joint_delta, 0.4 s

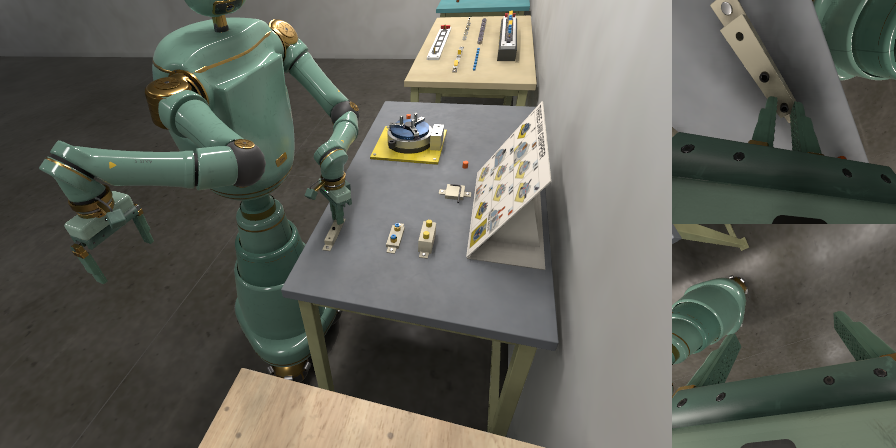R joints 83 17 77 118 38 139 -7, 162 -580 274, 0 0 -100, 0 -100 0, 110. L joints 49 0 -75 86 85 -120 -7, 359 -62 32, 0 -1 -100, -82 57 0, 18. Torso joints 417. Base. Camera 855 -909 805, -40 67 -63, 89 44 -10

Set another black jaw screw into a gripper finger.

L500503499507497500508482 B500500500
